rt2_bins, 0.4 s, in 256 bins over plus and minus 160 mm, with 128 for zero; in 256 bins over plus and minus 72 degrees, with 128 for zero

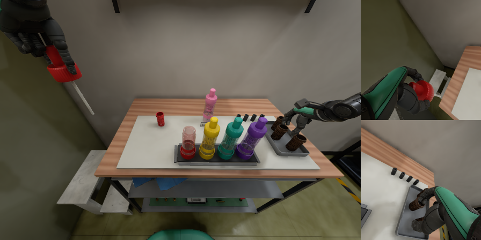R 487 -476 145, 1 0 -100, 96 -26 1, 53, tips 15 13 124, 24 80 125, 6 80 125, -10 40 66, -22 39 59. L 439 297 419, -1 0 -100, -50 -87 0, 50, tips 15 -14 124, 23 -78 125, 8 -80 126, -10 -43 56, -22 -42 51. Base. Head 0 38. Camera 117 0 521, 75 0 -67, 0 -100 0

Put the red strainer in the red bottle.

0 148 204 128 129 128 144 116 128 128 128 128 128 128 128 128 128 128 128 128 128 128 128 128 128 128 128 128 128 163 128 128 128 128 128 128 128 128 128 128 128 128 128 128 128 128 128 128 128 128
